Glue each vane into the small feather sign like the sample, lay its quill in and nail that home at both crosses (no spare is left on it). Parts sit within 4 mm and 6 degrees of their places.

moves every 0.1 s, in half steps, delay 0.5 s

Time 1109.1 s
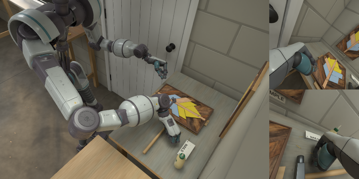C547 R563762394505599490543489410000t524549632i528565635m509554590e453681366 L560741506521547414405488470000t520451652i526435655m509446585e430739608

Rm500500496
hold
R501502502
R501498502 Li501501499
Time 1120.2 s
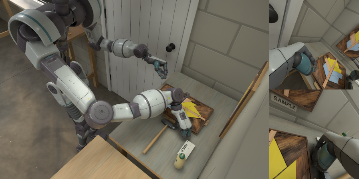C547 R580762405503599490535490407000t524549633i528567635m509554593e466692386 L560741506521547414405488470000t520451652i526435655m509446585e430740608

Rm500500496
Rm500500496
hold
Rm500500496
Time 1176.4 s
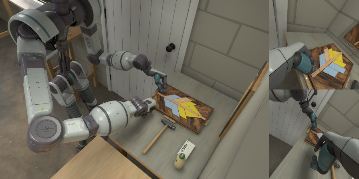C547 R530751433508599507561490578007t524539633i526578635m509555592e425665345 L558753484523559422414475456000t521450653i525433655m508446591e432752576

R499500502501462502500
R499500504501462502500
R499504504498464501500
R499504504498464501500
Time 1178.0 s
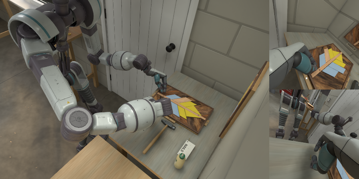C547 R528753436497600509458490590007t524539633i526578635m509555593e451672361 L558753484523559422414475456000t521450653i525433655m509446591e432752576

R498508507498464501500
R497508505498464501500e534494530
R497508505498462501500e534492530
R497508505498462501500e531492528
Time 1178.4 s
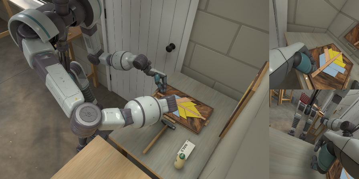C547 R528755437494600508435490575007t524539633i526578635m509555593e459672367 L558753484523559423414475456000t521450653i525433655m508446591e432752576

R497510505498464501500e529496529
R497508505498466501500e526496526
R499508504500468500500e521496523
R499512504500476500500
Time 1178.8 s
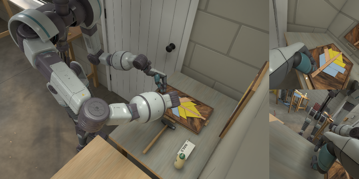C547 R527756438492600506417490555007t524539633i526578635m509555593e466671373 L558753484523559422414475456000t521450653i525433655m508446591e432752576

R501510502498488501500
R499512502498496501500
R498514501
R497510497
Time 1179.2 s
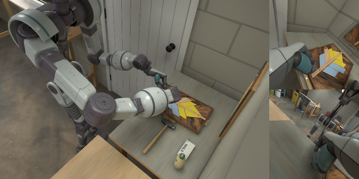C547 R526758439491600503405491531007t524539633i526578635m509555593e471671379 L558753484523559422414475456000t521450653i525433655m508446591e432752576

R494504495
R492502494
R492502494
R493500496t501500500
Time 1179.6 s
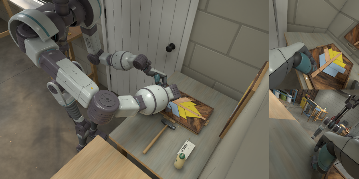C547 R526761439490600502403490523007t524539633i526578635m509555593e473672381 L558753484523559422414475456000t521450653i525433655m508446591e432752576

R493500496
R495500497
R495500497
R495500497
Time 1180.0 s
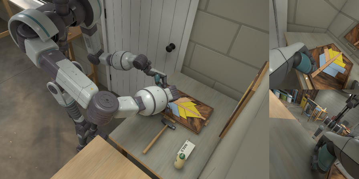C547 R525762438491600502403490523007t524539633i526578635m509555593e471672380 L558753484523559422414475456000t521450653i525433655m509446591e432752576

R494500495
R494500495
R493502498
R494500500
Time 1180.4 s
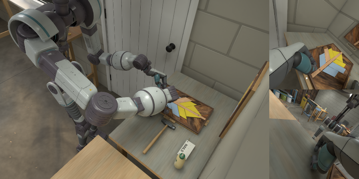C547 R524762438491600502403490523007t524539633i526578635m509555593e470672378 L558753484523559422414475456000t521450653i525433655m508446591e432752576

R494500500
R493500498
R493500498
R495500497
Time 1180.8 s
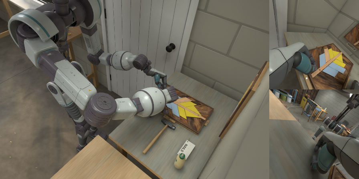C547 R522762437491600502403490523007t524539633i526578635m509555593e469672377 L558753484523559422414475456000t521450653i525433655m509446591e432752576

R495500497
R493500498
R494502500
R496500499
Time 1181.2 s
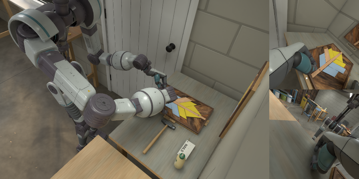C547 R521762436491600502403490523007t524539633i526578635m509555593e468672376 L558753484523559422414475456000t521450653i525433655m509446591e432752576

hold
hold
hold
R498500501
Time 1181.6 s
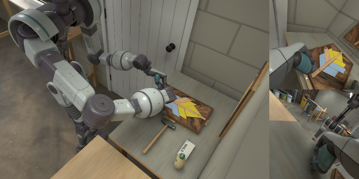C547 R520762436491600502403490523007t524539633i526578635m509555593e467672375 L558753484523559422414475456000t521450653i525433655m508446591e432752576

R494500500
R494502500
R494500500
R494500500
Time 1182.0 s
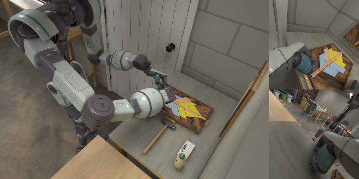C547 R519762436491600502403490523007t524539633i526578635m509555593e467672375 L558753484523559422414475456000t521450653i525433655m509446591e432752576

R494500500500504500500
R494500502500506500500e496496493
R492500502502506499500e496496493
R494500500502508499500
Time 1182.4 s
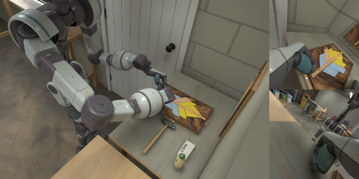C547 R518762436491600502403491523007t524539633i526578635m509555593e467672374 L557753484523559422414475456000t521450653i525433655m509446591e432752576

R494500500500512500500
R494502502500514500500
R496500501500514500500
R500498500500514500500
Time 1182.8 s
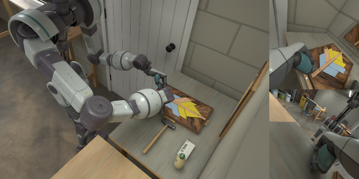C547 R517762436491600502404491526007t524539633i526578635m509555593e465672373 L557753484523559422414475456000t521450653i525433655m509446591e432752576

R505496496500512500500
R505498496500508500500
hold
hold
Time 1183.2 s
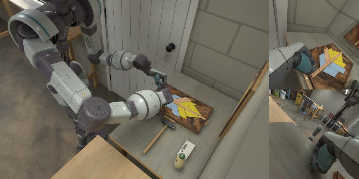C547 R516762436491600503406491534007t524539633i526578635m509555593e463672371 L557753484523559422414475456000t521450653i525433655m509446591e432752576

hold
R503500497
R505502494
hold
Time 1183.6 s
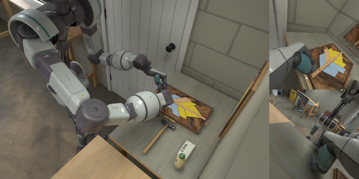C547 R516761436491600503409491541007t524539633i526578635m509555593e462673370 L558753484523559422414475456000t521450653i525433655m508446591e432752576

R501500498
hold
hold
R500502500502512499500
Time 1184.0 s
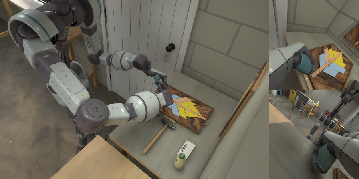C547 R517761435492600503409491541007t524539633i526578635m509555593e462673370 L558753484523559422414475456000t521450653i525433655m508446591e432752576

R500502500502526501500
R499502498502532501500e476504482
R499502498500530500500
R499502498500518500500
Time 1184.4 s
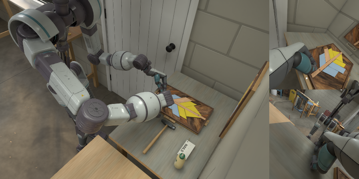C547 R517761435492600503409491541007t524539633i526578635m509555593e462673370 L558753484523559422414475456000t521450653i525433655m508446591e432752576

hold
hold
Rt499500500
hold
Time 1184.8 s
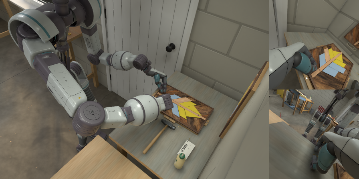C547 R517762435492600506419490558007t524539633i526578635m509555593e457673366 L558753484523559422414475456000t521450653i525433655m508446591e432752576

R500504500
R502506501
Rt500499501
R501506502
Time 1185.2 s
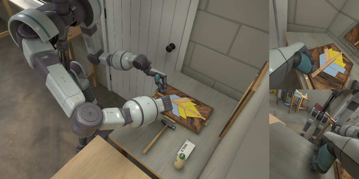C547 R517762435492600506421490560007t524539633i526578635m509555593e456674366 L557753484523559422414475456000t521450653i525433655m509446591e432752576

hold
Rt499498502
hold
R500502500t499497502
R499500498
hold
R499502498t499497502
R499504498
R499506498
hold
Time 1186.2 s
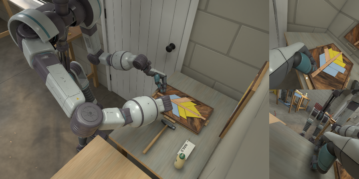C547 R517762435492600506421490560007t524539633i526578635m509555593e456674366 L557753484523559422414475456000t521450653i525433655m508446591e432752576

Rt500497502
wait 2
Rt500502501i500497500
Rt501504500i501495500
hold
Rt501503500i501495500
Ri500495500
Rt500502501i500495500
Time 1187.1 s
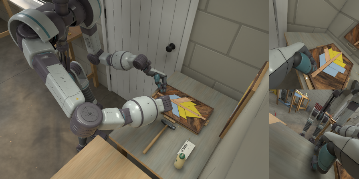C547 R517762435493600506421490560006t523539633i526577635m509555593e456674366 L557753484523559422414475456000t521450653i525433655m508446591e432752576

Rt500503501i500495500
Rt500503501i500496500
Rt500504500
Rt500504500
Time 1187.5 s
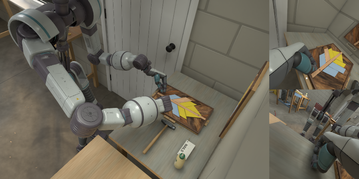C547 R517762435492600506421490560000t524543632i527571635m509555593e456674366 L558753484523559422414475456000t521450653i525433655m509446591e432752576

Rt500504500i500499500
Rt500504500
Rt501500500
Rt501501498i501497498m500500496
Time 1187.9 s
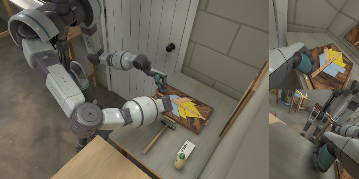C547 R517762435492600506421490560000t524547633i528566635m509555593e456674366 L557753484523559422414475456000t521450653i525433655m508446591e432752576

hold
Rt500502499m500500496
Ri500497499m500500496
Rm500500496
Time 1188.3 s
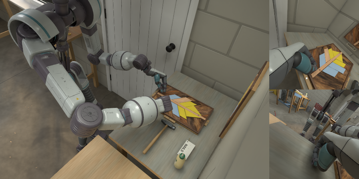C547 R517762435492599506421490560000t524549633i528566635m509555593e456674366 L557753484523559422414475456000t521450653i525433655m509446591e432752576

Rm500500496
Rm500500496
hold
R500500500
